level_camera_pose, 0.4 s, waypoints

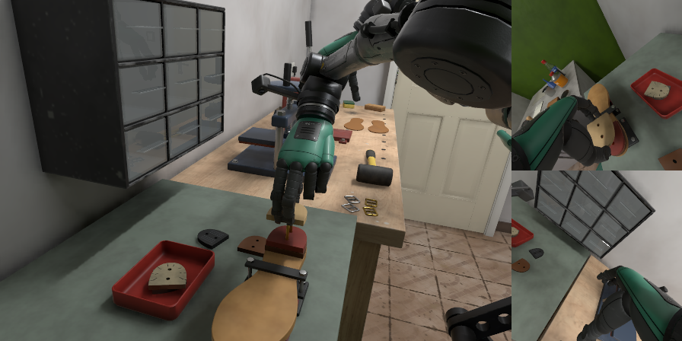R 170 124 807, 0 100 0, -94 0 33, 96, tips 15 -12 123, 21 106 124, 4 106 125, -13 107 122, -28 104 102. L 64 251 492, -1 100 -3, 32 3 95, 52, tips 15 -11 124, 24 -78 125, 6 -78 125, -10 -43 56, -22 -42 51. Base. Camera 400, 2 36 93, 100 -5 0
R543531452500600500406500533096t500500500i500500500m500500500r500500500l500500500 L516563373499600497532503595052t500500500i500500500m500500500r500500500l500500500 B500500500

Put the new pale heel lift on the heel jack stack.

L517565374499600497532503595038t501481498i499509499m500509498l501501501
